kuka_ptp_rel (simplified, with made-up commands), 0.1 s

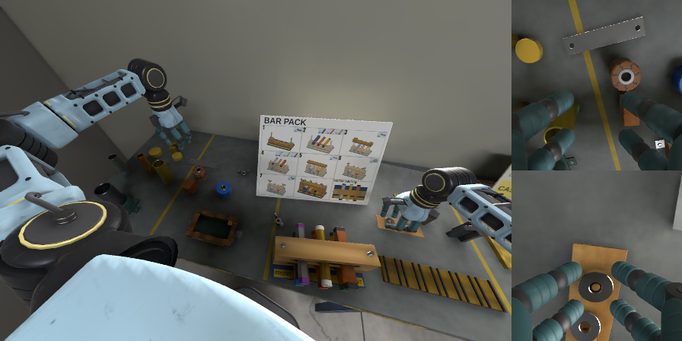R joints 75 40 -88 72 81 -79 10, 559 -247 28, 0 0 -100, 92 40 0, 23, tips 18 -20 131, 19 20 131, -19 19 131, -19 -20 131. L joints 67 91 -62 97 91 -95 96, 401 511 181, 0 0 -100, 1 -100 0, 38, tips 19 27 131, 19 -26 131, -19 -27 131, -19 27 132. Torso joints 733. Base. Head 29 50. Camera 122 39 579, 56 31 -76, 48 -88 0

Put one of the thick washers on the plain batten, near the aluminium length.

R: PTP_REL {A1 -0.06, A2 -0.01, A3 0.02, A4 -0.06, A5 -0.02, A6 0.04, A7 -0.05}
L: GRIP(38.2)
